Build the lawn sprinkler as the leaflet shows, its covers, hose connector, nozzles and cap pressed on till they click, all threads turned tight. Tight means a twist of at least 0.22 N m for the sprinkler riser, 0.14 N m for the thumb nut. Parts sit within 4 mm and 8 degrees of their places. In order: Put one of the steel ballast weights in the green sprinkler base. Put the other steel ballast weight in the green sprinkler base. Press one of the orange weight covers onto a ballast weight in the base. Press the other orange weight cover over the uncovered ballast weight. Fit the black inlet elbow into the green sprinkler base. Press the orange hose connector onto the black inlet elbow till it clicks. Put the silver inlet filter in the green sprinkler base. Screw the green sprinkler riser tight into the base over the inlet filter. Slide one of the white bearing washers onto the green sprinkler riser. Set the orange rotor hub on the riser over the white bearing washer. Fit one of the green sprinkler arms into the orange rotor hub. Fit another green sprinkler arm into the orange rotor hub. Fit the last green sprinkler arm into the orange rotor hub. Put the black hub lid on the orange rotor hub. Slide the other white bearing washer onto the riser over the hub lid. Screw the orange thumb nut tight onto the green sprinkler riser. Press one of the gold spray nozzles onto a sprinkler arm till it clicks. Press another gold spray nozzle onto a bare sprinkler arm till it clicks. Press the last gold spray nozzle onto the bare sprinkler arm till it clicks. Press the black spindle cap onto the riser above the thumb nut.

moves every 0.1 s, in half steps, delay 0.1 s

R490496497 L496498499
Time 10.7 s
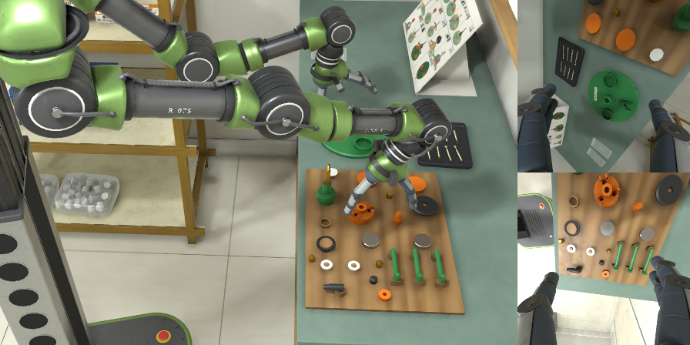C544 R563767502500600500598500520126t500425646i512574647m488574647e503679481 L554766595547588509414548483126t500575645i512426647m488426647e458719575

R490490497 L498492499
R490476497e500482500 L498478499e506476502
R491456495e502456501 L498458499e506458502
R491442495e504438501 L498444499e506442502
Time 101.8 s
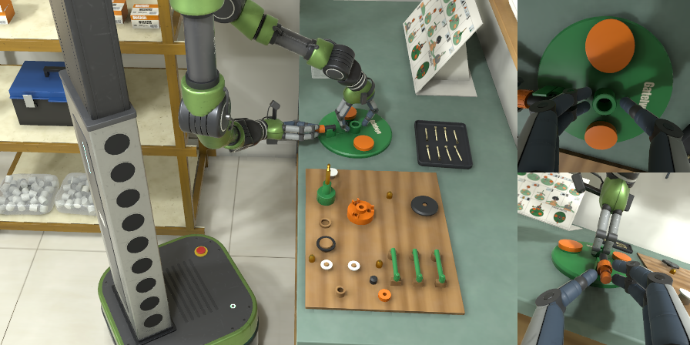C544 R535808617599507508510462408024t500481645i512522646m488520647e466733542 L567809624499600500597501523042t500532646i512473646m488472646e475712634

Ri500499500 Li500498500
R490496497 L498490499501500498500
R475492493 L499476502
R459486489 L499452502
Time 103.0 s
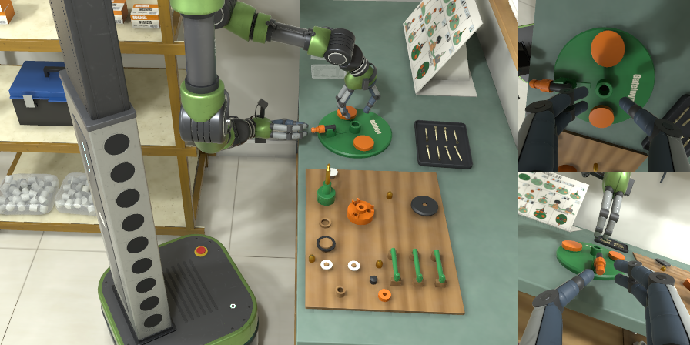C544 R527805615599507508510462408028t500477646i512523647m488522647e466732535 L567796623499600501597501523044t500531646i512470646m488471647e468717635

hold
hold
hold
hold
hold
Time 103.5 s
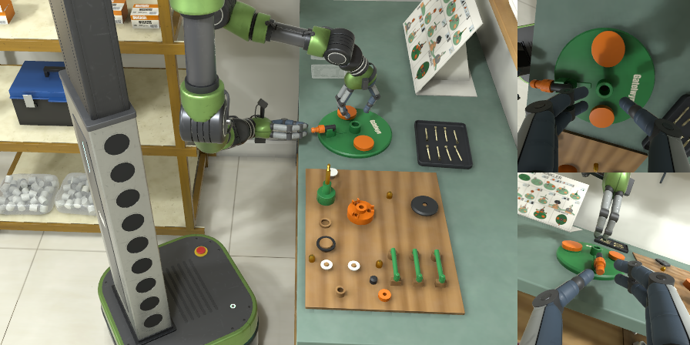C544 R526805615599507508510462408028t500477646i512523647m488522647e466732535 L567796623499600501597501523044t500531646i512470646m488471647e468717635

hold
R492486483515510504500t500495500i500504500m500505500
R485472465530522510500 L493498502498498499500t500503500i500497500m500496500
R481460439549538519500i500504500m500504500 L471498509491490504500
R483454423560548524500t500498500 L442498515482480512500m500497500
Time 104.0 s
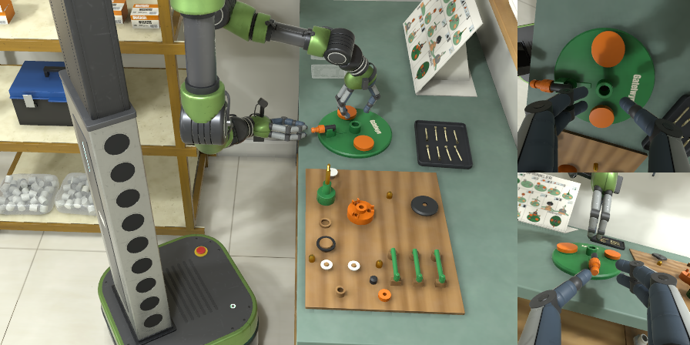C544 R525802612599510502505471404036t500473646i512526647m488526647e466732533 L566796624499600500597501523046t500532646i512469646m488469647e468717635

R488456414565556528500 L407498523472468519500
R490458414566560530500 L383494527466460526500
R495464420566564530500 L366492530461456529500
R496470429568564531500 L358490528461456531500
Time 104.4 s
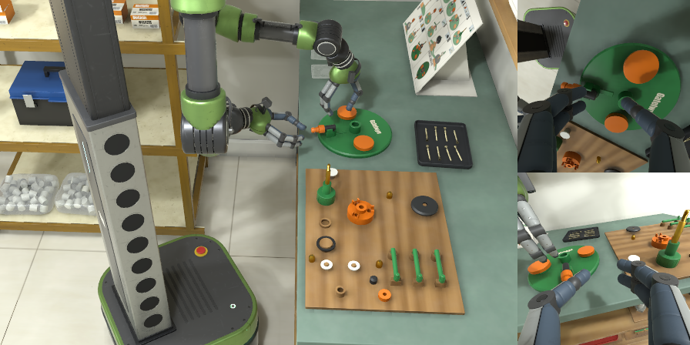C544 R524796597593531479476505403038t500472646i512527647m488527647e467730523 L552796627490598484591515539049t500534646i512468646m488467647e458723639

R500474440568564531500 L356492526463454531500
R503480451569564529500 L354494525466454532500
R505482464568564531500 L354496525473454532500
R507486475568564533500 L354500525477454533500
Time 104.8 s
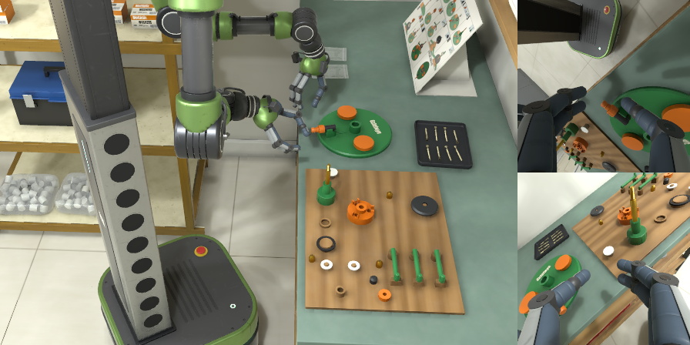C544 R524793587574558465440532426038t500472646i512527647m488527647e465728517 L528795631482590460574539555049t500534646i512468646m488467647e441730644

R512488480567564535500 L356502526485452533500
R516492477565566536500 L357504524489452534500
R526496472561572535500 L357502524495452534500
R534500466554576531500 L355500523499452535500
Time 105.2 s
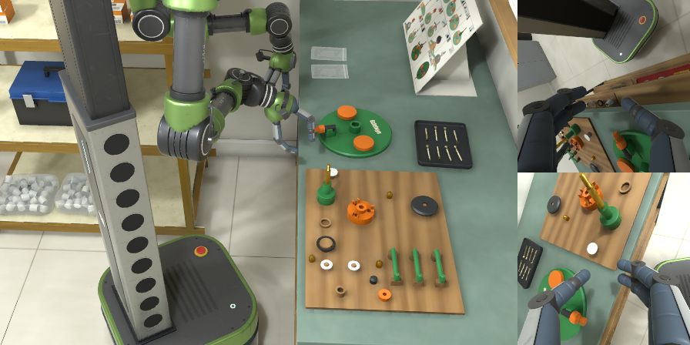C544 R525792583546583470413537468038t500472646i512527647m488527647e458727516 L505795634479582447548556567049t500534646i512468646m488467647e424733645

R543508464549582526500 L355496523504450532500
R549514465544584522500 L356492521506448531500
R557518472540586519500 L356488521509446529500
R561522475536584520500 L354482519510442525500
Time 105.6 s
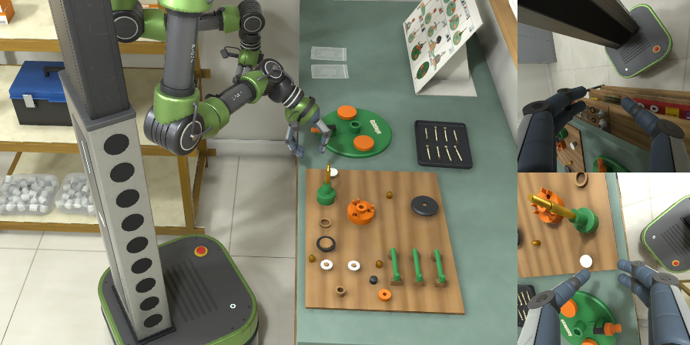C544 R532794578520596481405524521038t500472646i512527647m488527647e451729524 L481794638481579442516561578049t500534646i512468646m488467647e406732643

R563522480533580517500 L353478514513436522500
R560520485529574516500 L352476510514428516500
R551514489524560513500 L353480506519424513500
R539510492518544509500 L354488504522424512500
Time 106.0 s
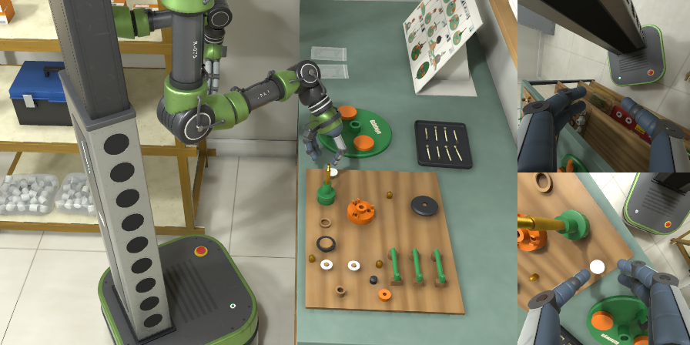C544 R542798575504600494423507564038t500472646i512527647m488527647e456732538 L457791641494582442479555581049t500534646i512468646m488467647e385727637

R524506494511526505500 L363494502526432511500
L375498502525442513500
L400500502522458510500
L425502503516472509500
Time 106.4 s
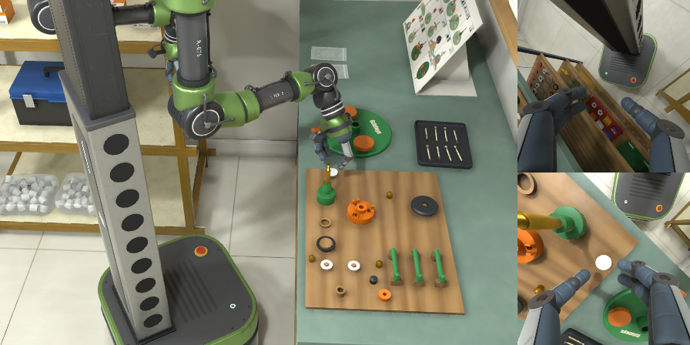C544 R546799574500600501434500575038t500472646i512527647m488527647e461733543 L436790642508589455445542573049t500534646i512468646m488467647e364714625

L456502503
L479500503505494503500
L494500500501498502500
L500500500
